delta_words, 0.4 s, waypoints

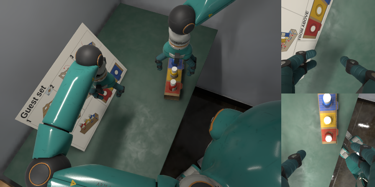R 72 625 387, -1 100 0, 99 1 -16, 89, tips 0 -54 146, 12 52 147, -12 53 147. L -174 673 315, 1 100 -1, 100 -1 -6, 47, tips 0 33 145, 12 -31 146, -12 -31 146. Base. Camera 828, -8 90 42, 100 8 0

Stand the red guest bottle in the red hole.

done
